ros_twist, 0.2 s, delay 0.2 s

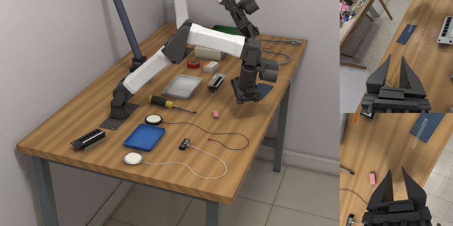R 457 -105 75, -17 36 -92, 84 54 6, 28. L 396 250 139, 61 -63 -49, -76 -27 -59, 28. Camera 860 -1698 929, -34 80 -50, 92 39 -2

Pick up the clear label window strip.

right_twist: {linear: {x: 0.032, y: 0.120, z: -0.054}, angular: {x: 0.08, y: 0.21, z: -0.65}}
right_gripper: {position: 0.028}
left_twist: {linear: {x: 0.055, y: -0.120, z: 0.044}, angular: {x: 0.29, y: -0.01, z: -0.33}}
left_gripper: {position: 0.028}
